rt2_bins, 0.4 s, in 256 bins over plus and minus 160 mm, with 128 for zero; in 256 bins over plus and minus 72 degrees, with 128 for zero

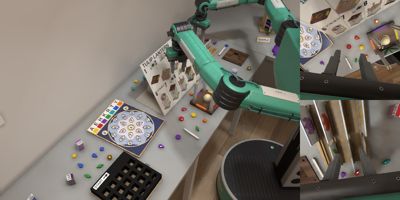R 446 -585 111, 0 0 -100, 78 -62 -1, 40. L 606 -98 263, 0 1 -100, -97 -24 0, 40. Base. Camera 719 954 1176, 1 -68 -73, -100 -1 -1

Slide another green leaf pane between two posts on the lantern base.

0 118 118 107 128 128 128 217 128 128 128 128 128 128 162 128 128 128
